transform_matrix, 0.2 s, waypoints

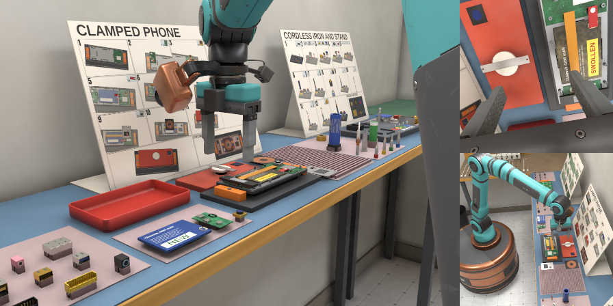R 544 -560 66, 1 -1 -100, -98 20 -1, 80. Camera 179 99 248, 47 -85 -24, -88 -48 -1
matrix: -0.199 -0.980 0.007 0.544 -0.980 0.199 -0.008 -0.560 0.007 -0.008 -1.000 0.066; gripper: 0.080

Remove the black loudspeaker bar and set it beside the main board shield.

matrix: -0.200 -0.980 0.005 0.510 -0.980 0.200 -0.006 -0.521 0.004 -0.006 -1.000 0.064
